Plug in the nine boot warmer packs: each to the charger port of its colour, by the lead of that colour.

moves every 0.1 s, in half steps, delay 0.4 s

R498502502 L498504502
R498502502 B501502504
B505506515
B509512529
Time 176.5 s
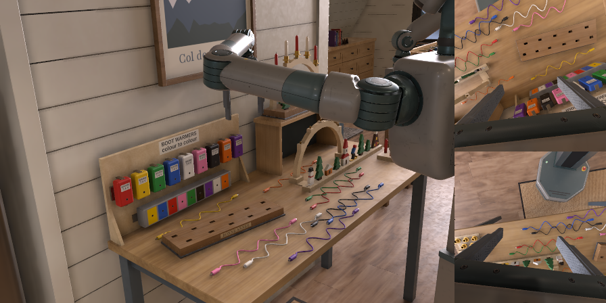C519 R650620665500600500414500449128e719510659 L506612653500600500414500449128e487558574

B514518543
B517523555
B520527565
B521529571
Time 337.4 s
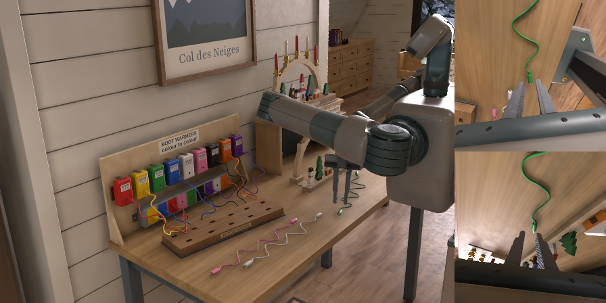C519 R631691718516587547405500532026e690598711 L589691628490596476592500460027e526596607

R494502499
L496500499
R494500499
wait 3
R492518503500494500500 L498518500500504500500
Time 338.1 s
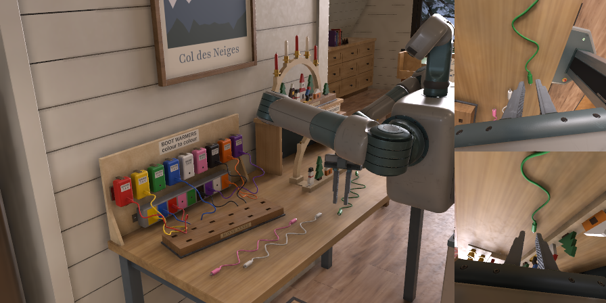C519 R630691718516587547405500531026e690598711 L589691628490596476592500460027e526595607

R487534506500488500500e521526497 L498534500500508500500
R487546508500488500500e520532499 L500546500500508500500
R491546507500490500500 L498548502502506500500
R493540505 L498540500
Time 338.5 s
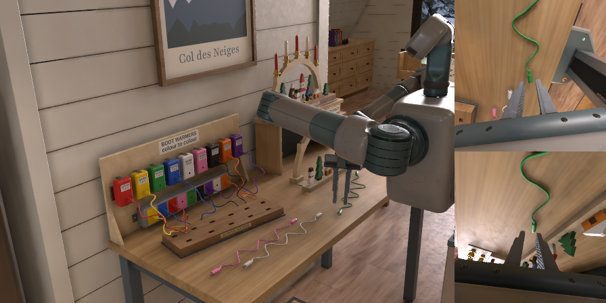C519 R630691718515587547405500531026e690598711 L589691628489597476592500460027e526596607

R496530501 L498530500
L498518500
hold
hold
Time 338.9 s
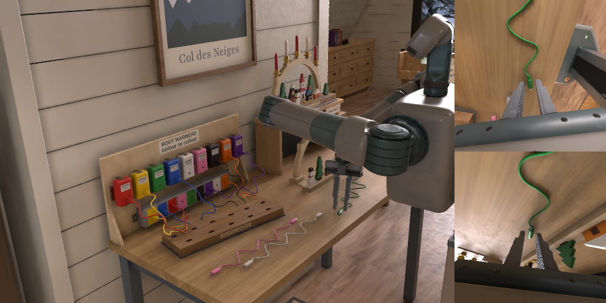C519 R628698719512587548403500525026e690603711 L589699628488597477590500456027e527600608

hold
hold
hold
R498506502
hold
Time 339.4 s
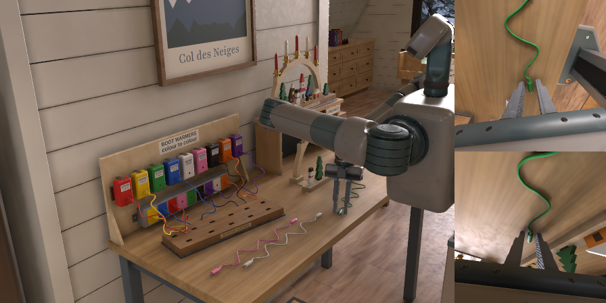C519 R628700719512587548403500524026e689604712 L589700628488597477590500456027e528601608

hold
R498506502500500500474 L498504502500500500474
hold
hold
R498506502
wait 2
R498482502 L496482501500506500500
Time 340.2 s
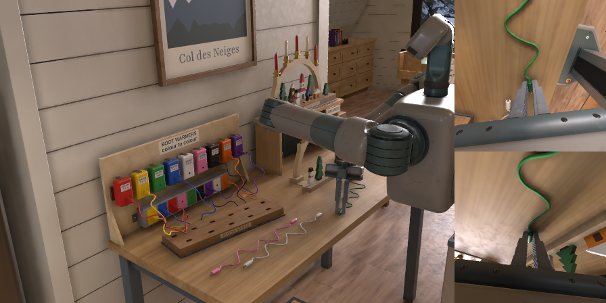C519 R628700719512587549403500524011e689604711 L589700628488597477590500456012e528602608

R496460501500496500500 L494458501500512500500
R488434498500492500500 L490434503500522500500
R481424491500488500500 L482424501498532500500
R465422487500486498500 L467424503498540500500
R450426483500484498500 L451426505498544500500
R430430478500484498500e469458506 L432428509500546500500
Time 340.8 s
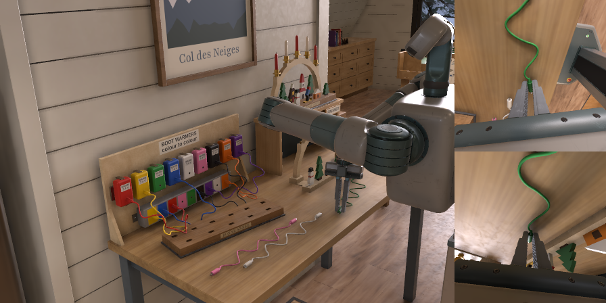C519 R628696719511587549403500523011e691602711 L589696628487597478588501452012e527597608

R417432472500482500500e451456505 L420430511500546500500
R410434467500482500500e439452505 L410434511500548500500
R406438465500482500500e435456505 L405436513498548500500
R404438464500484500500e431454502 L405438515498548500500
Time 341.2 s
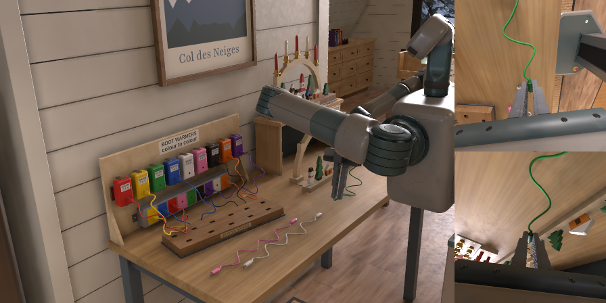C519 R622682716507587549401500515011e689596711 L583683629482597481574500433012e523587603

R404440464500484500500e428454498 L403440517500546500500
R402440464500484500500e430452496 L402444519500546500500
R402442464500484500500e428452492 L400444518500546500500
R400442466500482500500e427450488 L400448520500548500500
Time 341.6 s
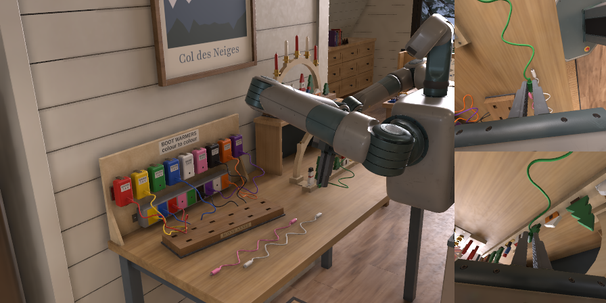C519 R608671711502587550400500504011e675589713 L568671631478597487553500415012e514579594

R400446466500482500500 L398450522500548500500
R397448469500484500500 L398452524500548500500
R395452471500484500500 L397454526500548502500
R390458476500484500500 L397458530500548502500e470474439
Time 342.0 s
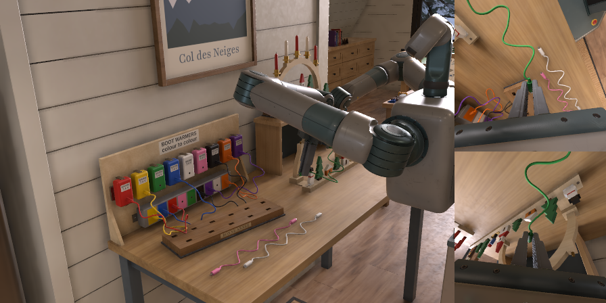C519 R591660705497587550400500495011e661582711 L552660634475597493527500404012e506574583

R386462480500484502500 L397462532500546502500
R387468486500484500500 L400466532500544500500
R391472489500486500500 L404468533500542500500
R400478492500488500500 L415474530500536500500
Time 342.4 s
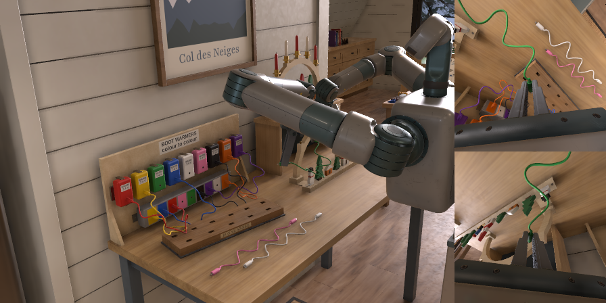C519 R574651699493587550401500485011e646576708 L535652637474597500499500400012e499571572

R414484494500490502500 L428478526502530500500
R434488499500492502500 L445484520502522500500
R452492499 L461488517502514502500
R472498500 L476494511500508502500
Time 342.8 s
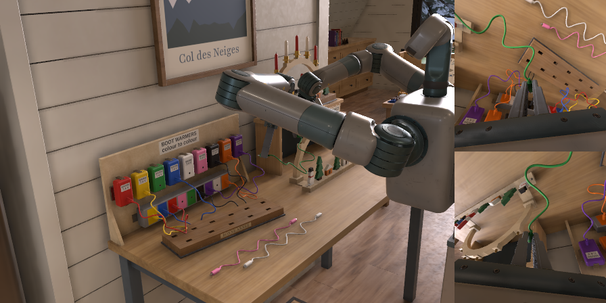C519 R555645696489587549403501477011e633574704 L518645643475597507473500404012e495571565

hold
hold
L498504502
hold
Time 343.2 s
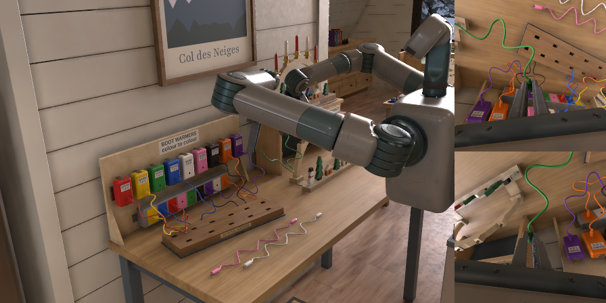C519 R544642695486587548404500473011e627573701 L509642646476597510461500408012e493572562

hold
hold
hold
L499504504
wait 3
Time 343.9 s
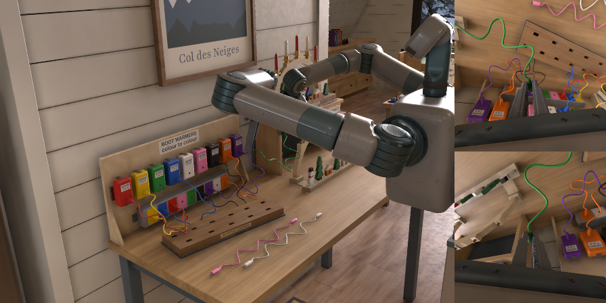C519 R544642695486587548404500472011e626573701 L508642646476596510460500408012e493572562

L498504502
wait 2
B501500504
B505499517
B511498535
L493504503500500498500 B517498550
B520498560
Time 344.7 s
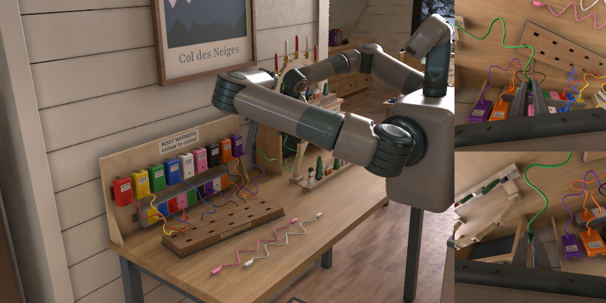C519 R544642695486587548404500472011e626573701 L508642646476596510460500408012e493572562

B521498565
L500502498 B521498565
B521498558
B514498543
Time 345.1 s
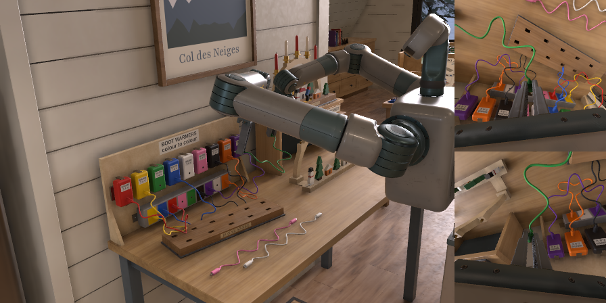C519 R525642688480587546408500462011e602574703 L495642635475596507471500404012e489572547

B507498525
hold
hold
R498502500500498500500
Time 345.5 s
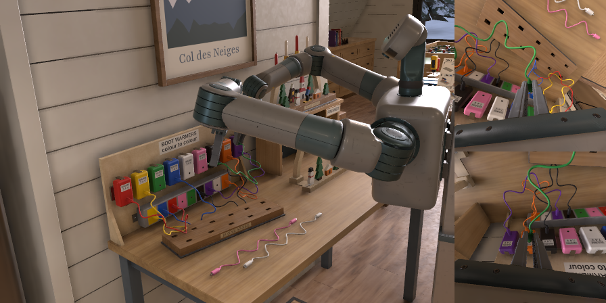C519 R494642670473587542416501446011e573573701 L475642612475597504489501401012e486571528

R496504501
hold
hold
hold
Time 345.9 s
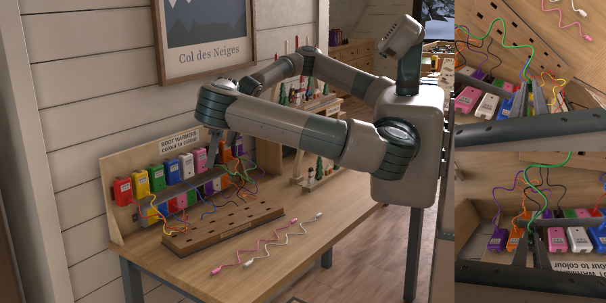C519 R492642667472587541418500443011e571573701 L474642610474597502492500400012e487571526

hold
hold
hold
hold
